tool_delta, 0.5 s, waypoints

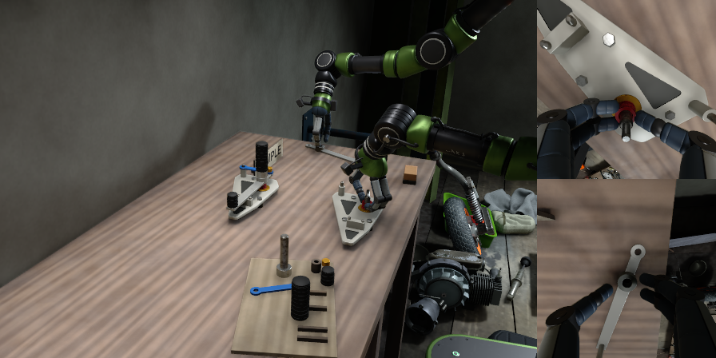R 168 559 1542, 0 100 0, 35 0 94, 36, tips 0 -27 145, 12 26 146, -12 26 146. L 241 568 1101, 0 100 0, -44 0 90, 17, tips 0 18 129, 12 -17 130, -12 -15 130. Base. Camera 596, 0 41 91, 100 0 0

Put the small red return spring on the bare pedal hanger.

R500500518500500500499t500501500i500500500m500500500 L500500500500500500485t500495498i500506497m500505497 B500500500
